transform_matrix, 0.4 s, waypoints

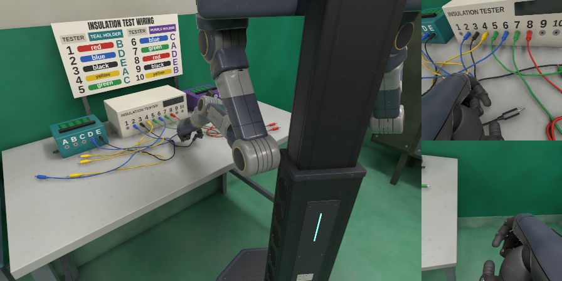R 443 -338 154, -4 40 -91, 100 9 0, 12, tips 17 28 106, 17 66 108, 6 43 74, -10 40 66, -21 39 59. L 318 316 26, 38 -14 -91, -33 -94 1, 14, tips 17 -26 106, 17 -66 107, 6 -44 74, -10 -40 66, -22 -39 59. Base. Camera -599 273 532, 87 -3 -50, -6 -100 -3
right matrix: -0.080 0.996 -0.036 0.443 0.911 0.087 0.404 -0.338 0.406 0.000 -0.914 0.154; gripper: 0.012; thumb: 0.017 0.028 0.106; index: 0.017 0.066 0.108; middle: 0.006 0.043 0.074; ring: -0.010 0.040 0.066; little: -0.021 0.039 0.059
left matrix: 0.863 -0.333 0.381 0.318 -0.301 -0.943 -0.141 0.316 0.406 0.007 -0.914 0.026; gripper: 0.014; thumb: 0.017 -0.026 0.106; index: 0.017 -0.066 0.107; middle: 0.006 -0.044 0.074; ring: -0.010 -0.040 0.066; little: -0.022 -0.039 0.059
base: 0.000 0.000 0.000

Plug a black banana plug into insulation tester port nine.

right matrix: -0.082 0.996 -0.034 0.443 0.910 0.089 0.405 -0.339 0.406 0.002 -0.914 0.154; middle: 0.006 0.044 0.073; ring: -0.010 0.040 0.065
left matrix: 0.863 -0.329 0.384 0.318 -0.299 -0.944 -0.139 0.317 0.408 0.005 -0.913 0.022; gripper: 0.008; thumb: 0.017 -0.028 0.107; index: 0.018 -0.066 0.108; little: -0.022 -0.039 0.058
